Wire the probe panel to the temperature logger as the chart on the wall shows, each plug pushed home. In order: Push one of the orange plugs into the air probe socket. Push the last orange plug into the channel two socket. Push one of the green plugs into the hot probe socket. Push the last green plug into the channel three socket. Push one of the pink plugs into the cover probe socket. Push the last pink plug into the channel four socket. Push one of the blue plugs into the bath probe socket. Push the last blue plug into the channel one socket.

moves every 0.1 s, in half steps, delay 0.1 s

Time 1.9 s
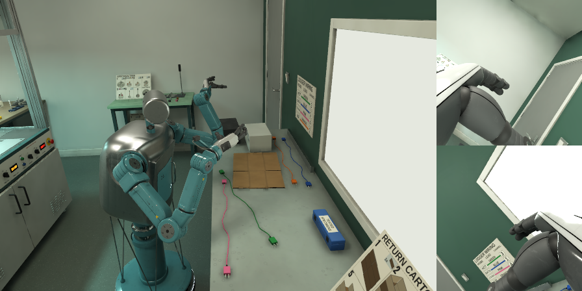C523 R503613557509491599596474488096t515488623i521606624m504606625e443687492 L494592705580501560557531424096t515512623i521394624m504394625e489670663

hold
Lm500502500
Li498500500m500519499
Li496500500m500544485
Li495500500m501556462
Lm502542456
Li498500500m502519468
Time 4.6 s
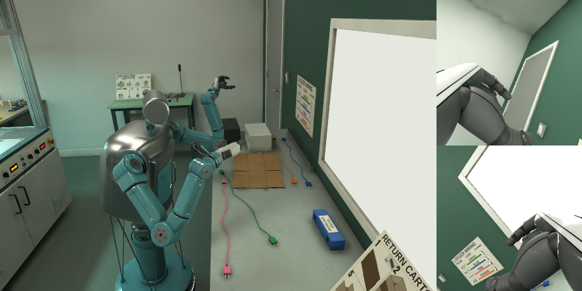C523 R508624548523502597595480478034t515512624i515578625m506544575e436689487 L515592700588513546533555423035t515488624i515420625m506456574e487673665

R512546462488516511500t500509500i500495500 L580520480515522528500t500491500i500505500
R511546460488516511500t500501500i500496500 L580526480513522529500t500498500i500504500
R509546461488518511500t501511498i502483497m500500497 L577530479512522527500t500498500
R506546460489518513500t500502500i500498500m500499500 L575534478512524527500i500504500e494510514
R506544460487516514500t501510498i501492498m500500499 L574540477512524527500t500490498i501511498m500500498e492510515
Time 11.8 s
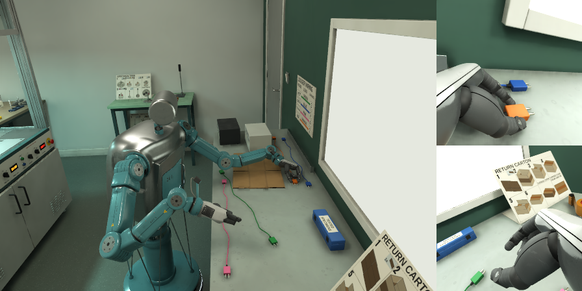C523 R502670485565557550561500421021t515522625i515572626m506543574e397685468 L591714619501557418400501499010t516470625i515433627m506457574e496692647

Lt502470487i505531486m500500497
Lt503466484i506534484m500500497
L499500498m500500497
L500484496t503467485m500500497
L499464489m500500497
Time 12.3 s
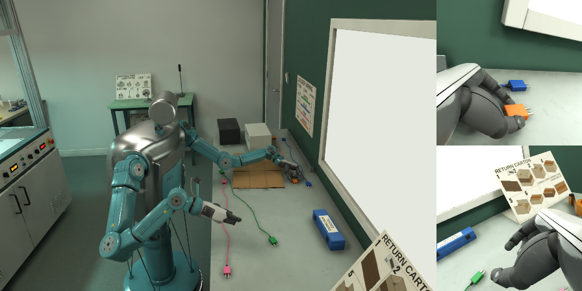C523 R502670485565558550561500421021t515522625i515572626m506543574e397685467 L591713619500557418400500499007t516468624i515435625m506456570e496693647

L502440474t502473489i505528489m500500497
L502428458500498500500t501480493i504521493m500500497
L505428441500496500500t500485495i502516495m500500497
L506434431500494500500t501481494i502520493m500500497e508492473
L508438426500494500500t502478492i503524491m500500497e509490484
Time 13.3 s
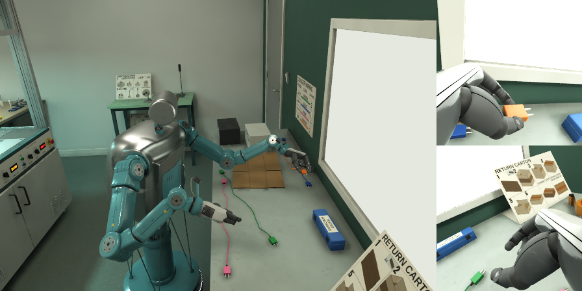C523 R502670485565558550561500421021t515522625i515572626m506543574e397685467 L594680586508557418400500490008t514468624i515435625m506455563e502685638

L508444421500494500500e524460481
L507444424500494500500e526450484
L506444426499494498500t505469487i505531487e524448481
L507448433499494498500t504474490i504526490e521446480
L505460445500494500500t504476491i504525491e516456475
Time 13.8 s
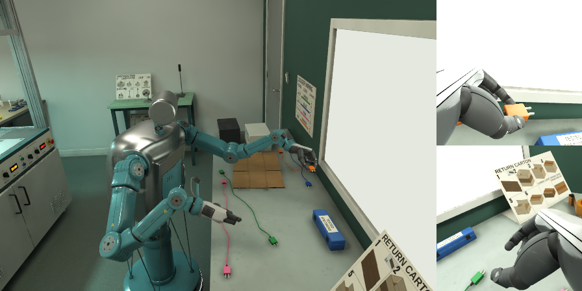C523 R502670485565558550561500421021t515522625i515572626m506543574e397685468 L596666565513557419401500485008t517468624i517435626m506455563e508672632

L504470461t502481493i502520493
L502484478t503482494i496519493
Lt504485495i498517494
Li500516495
Lt502484495
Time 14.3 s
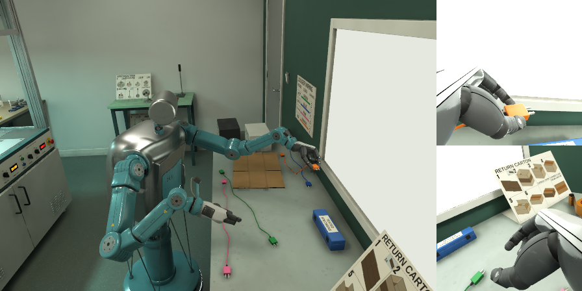C523 R502670485565558550561500421021t515522625i515572626m506543574e397685468 L597661560514557419401500483009t518469624i515435626m506455563e509667629

hold
hold
hold
hold
Lt499484495
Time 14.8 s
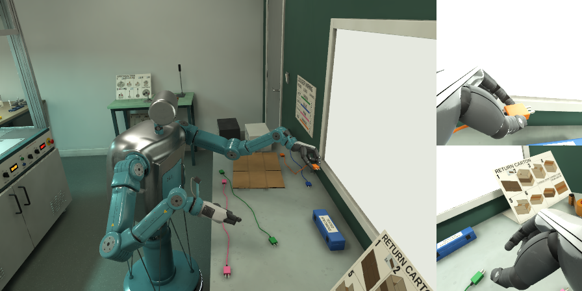C523 R502670485565558550561500421021t515522625i515572626m506543574e397685468 L597661560514557419401500483009t519469624i515435625m506455563e509667629

hold
hold
hold
hold
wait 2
R517500511500498500500t500506500i500495500 L491502500500496500500
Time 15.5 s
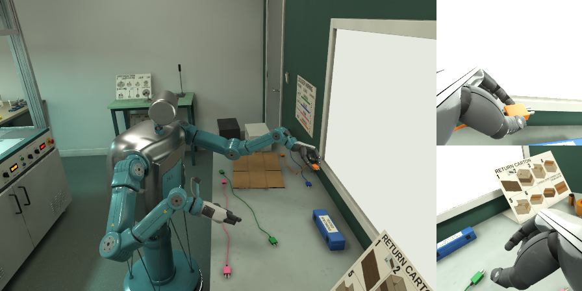C523 R502670485565558550561500421021t515522625i515572626m506543574e397685468 L597661560514557419401500483009t517469624i515435626m506455563e509667629

R536502521500494500500t500506499i500495499 L480506501500494500500e495520516
R556502533502492499500t501517496i502484496m500500497 L471510502500492500500e495526525
R570502542502490499500t500501500i500499500m500501500 L465510503502490499500e492530523
R581502550501490497500t501508498i501492498m500500499 L458514502502488499500
R586502551501488497500t500494502i499505502m500500502 L453516500502486499500t499482494i503518494
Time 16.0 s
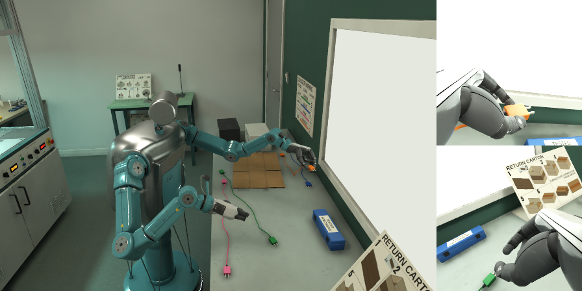C523 R515671493561557555566501425006t515532623i516563624m506544573e414688471 L590663561520558421403501476009t517469624i515435626m506455563e507675633

R587502553502488499500t500496501 L447518503502484499500t500479492i504521492
R587502553502488499500m500500501 L443518503502484499500t500475491i504525491
R588502555501488497500 L442518502502484499500t501472489i505528489
R590502554501488497500 L444516501502484499500t502469487i506530487
R589504552501488497500 L447516503502486499500t503466485i507533484
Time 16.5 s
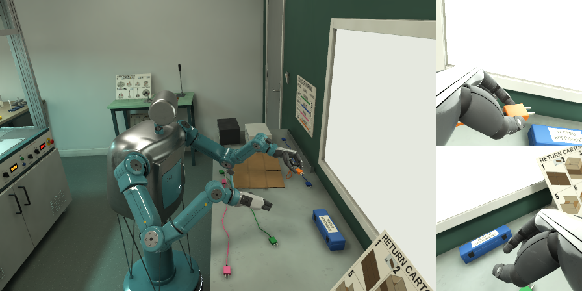C523 R539671508555556562575501434012t515528624i516566625m506544574e437686482 L576668562533558426408503461008t516468624i515435625m506455563e500686634

R587504553501490497500 L452516503501486502500e483522502
R587504553501490497500 L458514502501488502500e493510508
R587502553504488498500 L466510500502490499500e500504513
R583502549504490498500 L473510501502492499500t503469487i506530487e499504507
R575502544501492497500 L480506501t502476491i504523491m500499499e496504500
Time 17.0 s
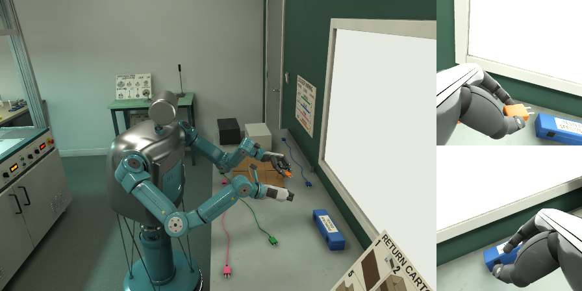C523 R562672522548554569582501443012t515528624i516566625m506544574e455678495 L565672563542559431413504451008t516469624i515436625m506455563e498690636

R559502534501492497500 L488502499501498502500t501483495i503516495e497502499
R543502525 L496502500t501484495
R522504511
R506502503500500500500 L500500500i502516495m500501501
hold
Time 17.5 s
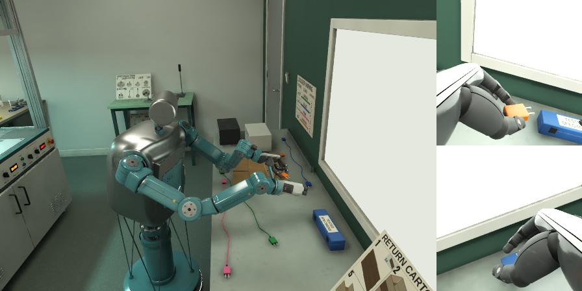C523 R573672530545553572585500447012t515528624i516566625m506544574e462672502 L563672563543559432414503449010t516469625i516435625m506454562e497690636

hold
hold
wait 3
B499501504
B497504512
B494507524
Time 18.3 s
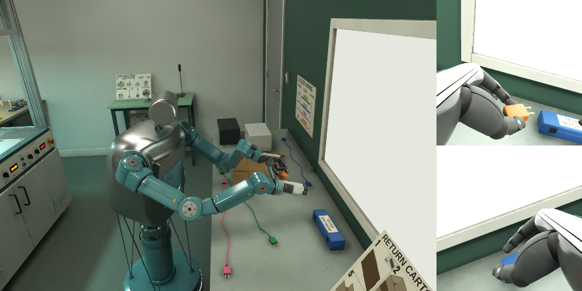C523 R574672531544553572585500448012t515528624i516566625m506544574e463672503 L563672564543560432414503449009t516469624i515435625m507455562e497690638

B490511537
B487514548
B485517556
B484519563
B482521569
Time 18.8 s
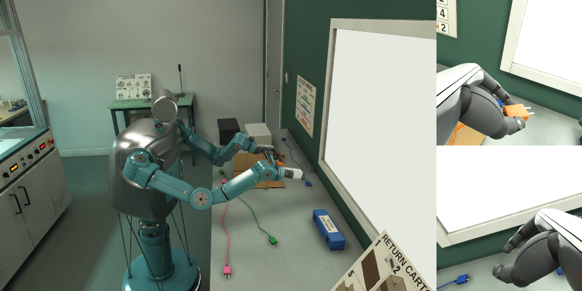C523 R578672572531553579593500463012t515528624i516566625m506544574e475672528 L562672603554559440424503435009t516469624i515435625m507455562e482690667

B480521574
B480522575
B480522575
R502500499 B481521572
B482519568
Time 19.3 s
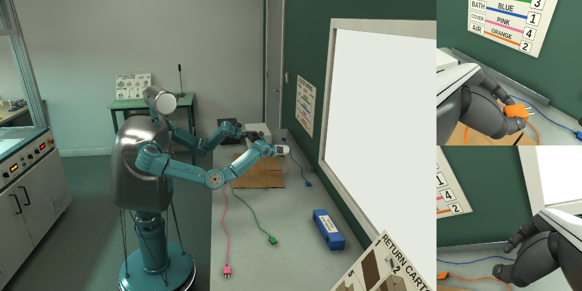C523 R568672646505553585600500493012t515528624i516566625m506544574e483672568 L543672670570559460448503415009t516469624i515435625m507455562e451690703

B484518562
B486516554
B489513544
B491510533
Lt501481494i503518494 B494506522
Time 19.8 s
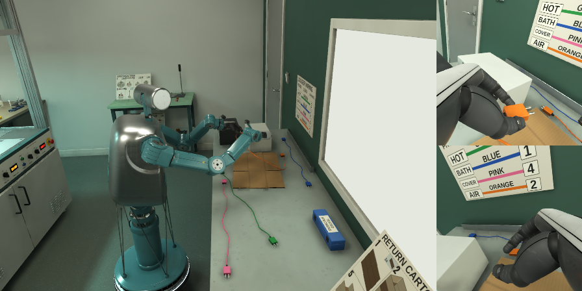C523 R552672686490553584599500512012t515528624i516566625m506544574e482672595 L523672705576559473465503407009t516469624i515435625m507455562e424690721

Lt501483495i503516495 B498503510
B507500509
B522497520
B536496535
B545496544
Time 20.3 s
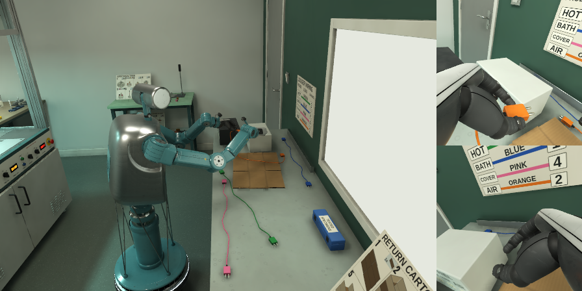C523 R551672700484553583598500518012t515528624i516566625m506544574e492672606 L521672717578559479471504404009t516469625i516435625m507455563e424690728

B547496545
B540496539
B526497526
B510499510
hold
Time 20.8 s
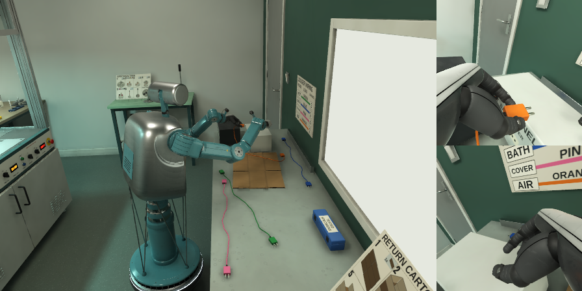C523 R560673730473553580595500532012t515528624i516566625m506544574e511672626 L528673743580560489484503401009t516469625i516435625m507455563e429690739

hold
hold
hold
hold
R500500500 L499502498
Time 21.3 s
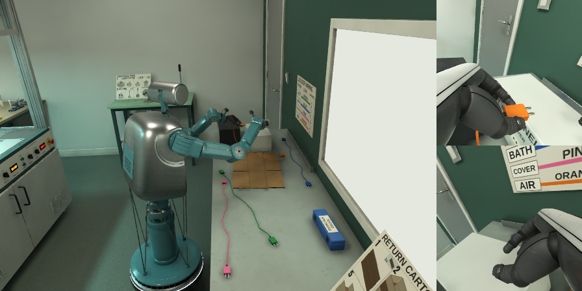C523 R559672729473553580595500532012t515528624i516566625m506544574e510672626 L527672742580559489484503401009t516469625i516435625m507455563e429690738

R501510497 L494516492500496500500
R500518496 L487534484498494501500
R502526495 L481554474498490501500t502483494
R502528495 L477568469497486499500
R502528495 L474578464497484499500e469534480
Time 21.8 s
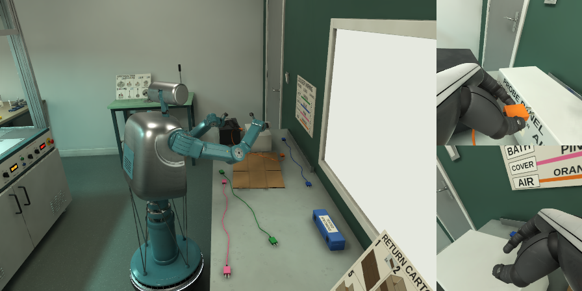C523 R560677728473553580595500532012t515528624i516566625m506544574e509675624 L523683738580559494492502400009t516469624i516435625m507455563e425697733

R502520495500502500500 L478584462498484501500e472524490
R501512497 L495580469498486501500e488520482
L516572475496488502500e502516470
L529550487
L531528495
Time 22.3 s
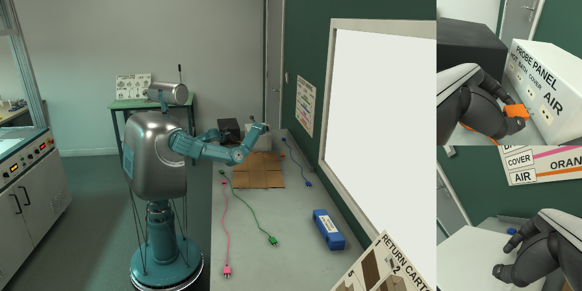C523 R560680728474553581595500531012t515528624i516566625m506544574e509676624 L524702731580560502503500400009t516469624i516435625m507455563e423702728

L521512500500498500500
L507504501
hold
Lt503483495
L501500502
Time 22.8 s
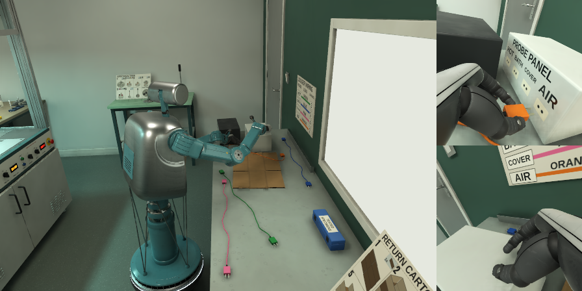C523 R560680728474553581595500531012t515528624i516566625m506544574e509676624 L526704731580560503504500400009t516469624i516435625m507455563e424701726

R500508500 L510502502501500493500
R500516500 L517504502502500487500
R501522502 L516504500
R501522502 L512500501
R499520503 L509498500
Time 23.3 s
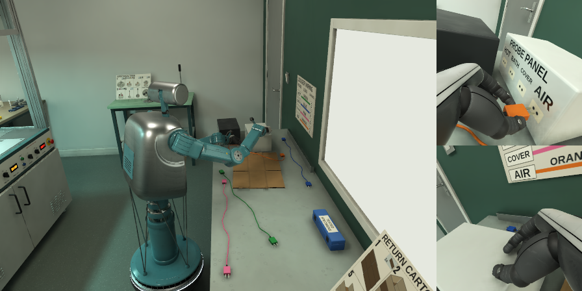C523 R560683728474553581595500531012t516528624i516566625m506544574e508677624 L529704731583555504504501400009t517469624i516435625m507455563e425701725

R498524501 L509500500
R498524501t498500500i499501500 L510502502
R499524503 L508500502
R499524503t496499500i498501500 L505500502t501481494i502517494
Lt502478493i503521493
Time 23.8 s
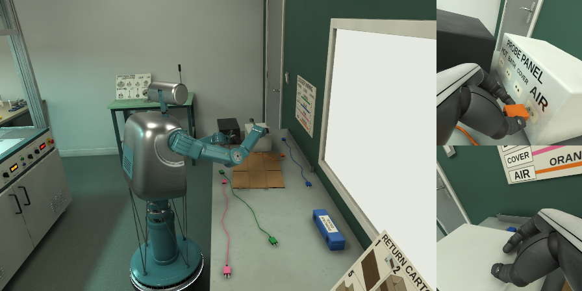C523 R560683728474552582595499531012t517528624i516566625m506544574e508678624 L531704731583555504504501400009t516469624i515435625m507455563e426701725

Rt495499500 Lt503475491i504524491
Ri497502500 Lt503471489i504527490
Rt495499500 Lt504469487i505530487
Rt494499500
L508502502t503477492i504523492m500499499
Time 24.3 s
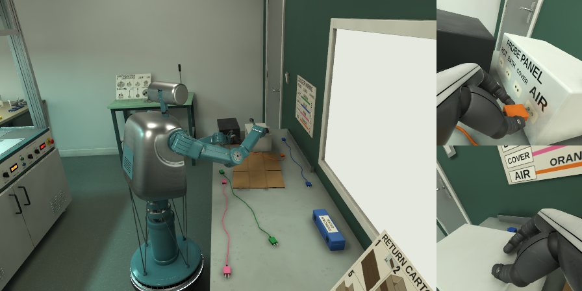C523 R560683728474551582595499531012t516528624i515566625m506544574e508678624 L531704731583555504504501400008t516469624i515435625m507455563e426701725

L510502502t502484495i503516495
Ri498502501 L514502501t502481494i503519494
Rt494499501 L517502502t503477492i504522492
L519502501t504473490i505526490m500501501
L522502502t505470487i505529488
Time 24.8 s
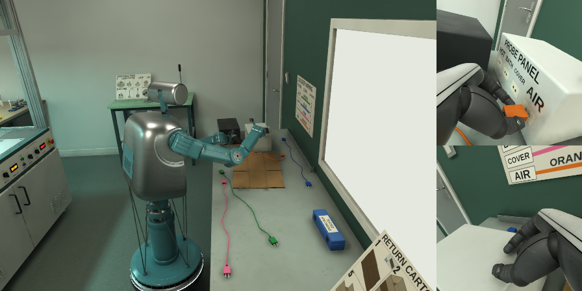C523 R560683728475552582595498531011t516529625i515566626m506544574e508678624 L533704731583555504504501400009t515468624i517435626m507454562e428700724

Rt493497499 L523502501t505468486i504532486
L525500500t504467485i501533484
Li503534484
hold
Rt494497500 L505506502
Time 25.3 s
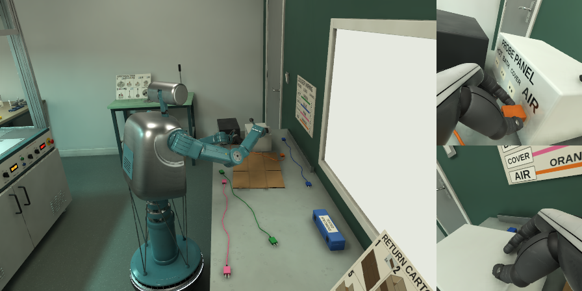C523 R560683728475552582595498530012t516528624i515566626m506543574e508678624 L534703731583555504504501400008t513468624i515435625m507455563e429699723

Rt493497500i499502500 L498506501
Rt493497500 L496504502e493502508
L496504502500500500500t504468486i505532485e496500509
L498504501t502474490i503526490
L503502501t503471488i504529488
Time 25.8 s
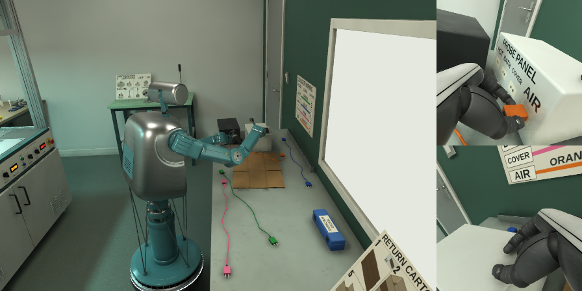C523 R560683728474551582595499531012t516527624i515566625m506544574e508678624 L534704731584555504504501400008t514468624i515435625m507455563e428700725

Lt503468486i506532486
R500526500t492497500 L505504502t504466485i506533485
Ri499503500 Lt503471488i505529488
Lt502479492i503522492m500499499
Lt502476491i503524491
Rt493496500 Lt503473489i504528489
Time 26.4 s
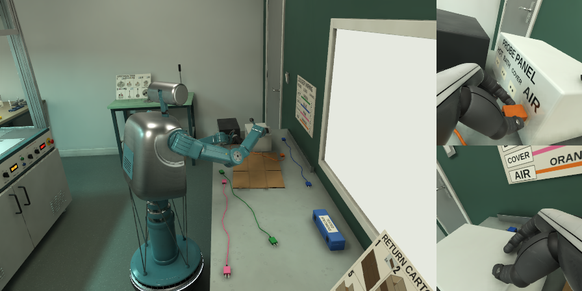C523 R560683728474551582595499531012t516528624i515566625m506544574e508678624 L534704731584555504504501400009t514468624i515435625m507454562e429699724

Rt495500500i499499500 Lt503475490i504525490m500500501
R500512500t497499500i499500500 L503502501t501489497i500511497m500500501
R503494496t498496500i500503500 L504496500t498500500i495500500
R511480478496502500500t499494500i500505500 L500498500t499501500i499499500
R522468456499506498500t500494500i500505500 Lt500502500i499498500m500500499
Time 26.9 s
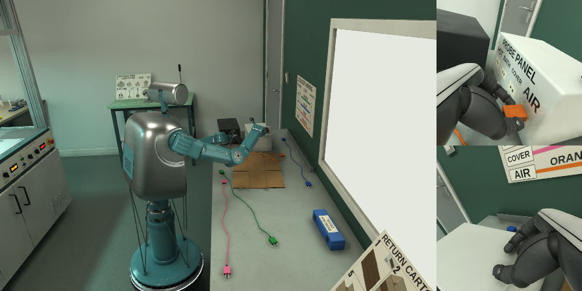C523 R561681726474553581595500530016t514525624i515569625m506544574e509677623 L534703731583555504504501400011t514470624i516433626m507454563e429700724

R531482436500506500500 L491488500t500502500i499498500
R536508422500506500500 L479470500t500505500i500496500m500501500
R537520417500508500500 L463454506500504500500t501508500i500494500m500501505
R537522417500508500500 L448442512500508500500i500496499m500500507
R540522418500508500500e506510438 L435446528501514502500t501504500i500499499m500500506e455498556
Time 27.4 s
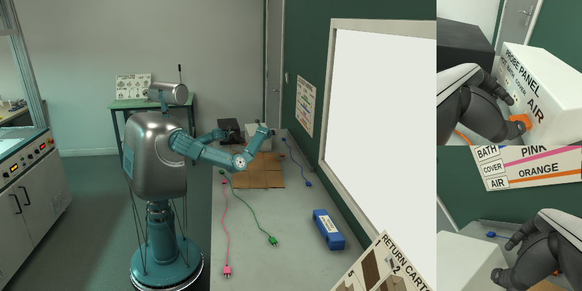C523 R570682706480553582597500523021t515522624i515572625m506544574e511682608 L526694732584555501501501400021t514477624i515427626m507455566e425700728

R540524418498508501500 L428454543501518502500m500500506e436494571
R539524416498508501500 L422460553499522503500m500501505e421492576
R537524417500506500500 L419464557499524503500m500501504e412486574
R539524416500506500500 L420464558501524502500m500501503e405476573
R540522418500508500500 L422464558500524500500e399464570
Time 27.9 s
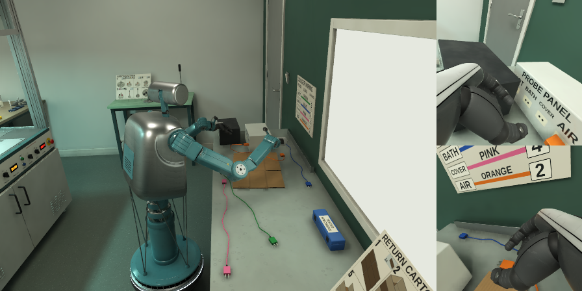C523 R581688684486554583599500517021t515522624i515572625m506544574e511684593 L505683745581556485482501402022t515479624i515428625m507456573e404697748

R540522418500508500500 L422464558498524501500
R540524418498508501500 L421466556499524503500
R536522422498508501500 L424468554499524503500
R531518431500508500500 L432470550499522503500
R527516445 L444474539500518500500
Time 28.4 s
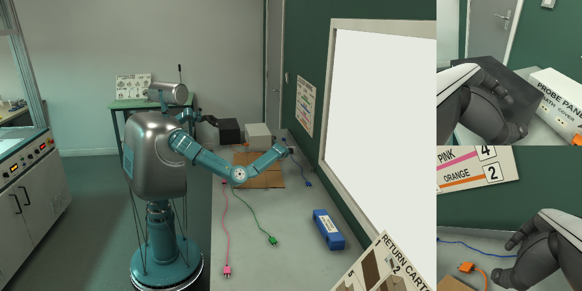C523 R591694663492554584600500509021t515522624i515572625m506544574e510684582 L485674759575557468461500408022t515479624i515428625m507457574e375682761

R520512457499504498500 L459482529500512500500
R512508476 L477490517500508500500
hold
L501500502498500501500
hold
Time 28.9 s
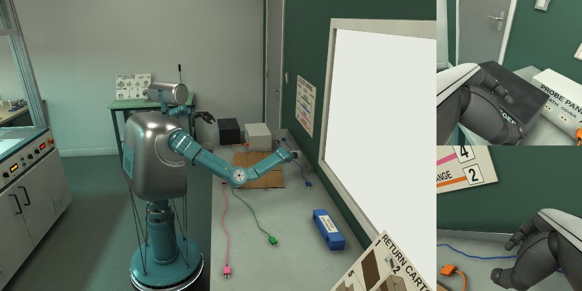C523 R594695657494554584600499507021t515522624i515572625m506544574e510683580 L479671763573557463455500411022t515479624i515428625m507457574e366675763

L500502500
hold
hold
B503506499
B511518499
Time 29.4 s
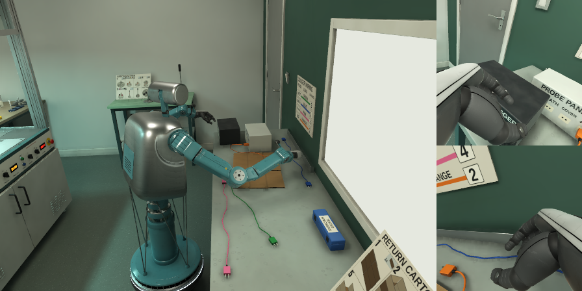C523 R594695657494554584600499507021t515522624i515572625m506544574e510683581 L479671763573557463455500411022t515479624i515428625m507457574e366675764

L500502504 B519531498
B524538498
B523538498
B518529498
B509515499
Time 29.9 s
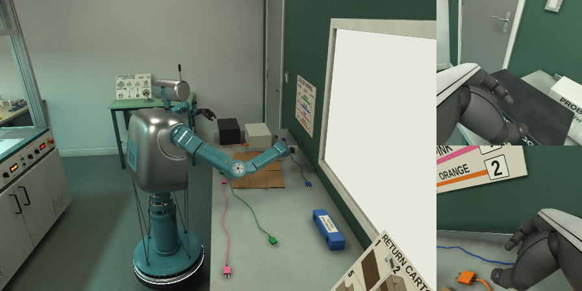C523 R595695679495555584600499507021t515522624i515572625m506544574e510683602 L481671786573557462454500411022t515479624i515428625m507457574e368675785

hold
hold
hold
hold
hold
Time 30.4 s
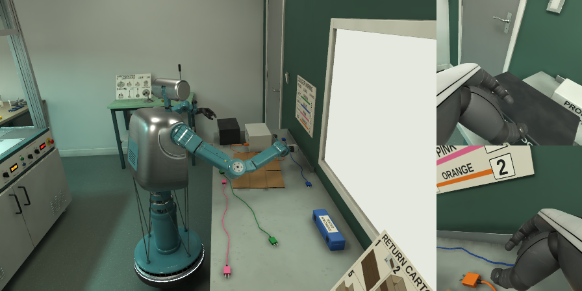C523 R595695678495554584600499507021t515522624i515572625m506544574e510683602 L481671785573557463454500411022t515479624i515428625m507457574e368675786

hold
R499510514
R499520532
R499528548
R497534558
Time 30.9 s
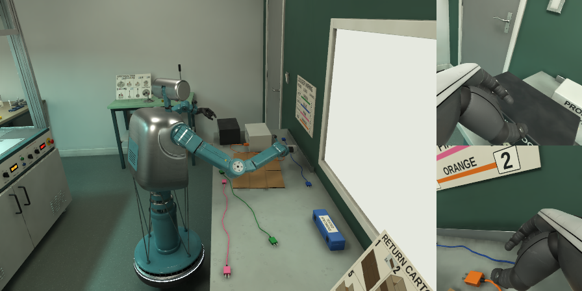C523 R595699684495554584600499507021t515522624i515572625m506544574e510684607 L481671785573557463454500411022t515479624i515428625m507457574e368675786

R495544566
R496546568
R497546558
R497546545
R498538530
